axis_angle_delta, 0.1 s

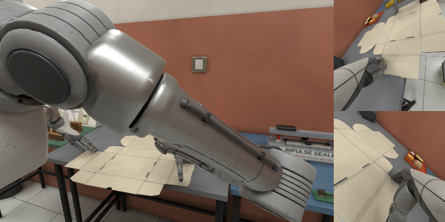R 565 -231 815, -10 -3 -100, 98 18 -10, 104, tips 7 -23 126, 25 126 127, 7 125 127, -11 127 123. L 518 292 814, -16 16 -97, -71 67 22, 40, tips 30 -104 101, 29 -155 105, 4 -165 111, -19 -156 105. Base. Camera -113 -439 1265, 90 35 -28, 36 -93 -2

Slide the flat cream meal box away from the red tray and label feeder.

right position: -2.8 -0.2 -0.3; rotation: 0.11 0.56 -0.82 1.8; thumb: 0.0 -0.1 0.0; index: 0.0 0.0 -0.1; middle: 0.0 -0.4 0.1; ring: 0.0 0.0 0.1
left position: -1.0 0.1 -0.2; rotation: 0.35 0.61 -0.72 1.6; gripper: 3.8; thumb: 0.0 0.0 0.0; index: 0.0 0.0 0.0; middle: 0.2 0.5 0.5
base: 0.0 0.0 0.0
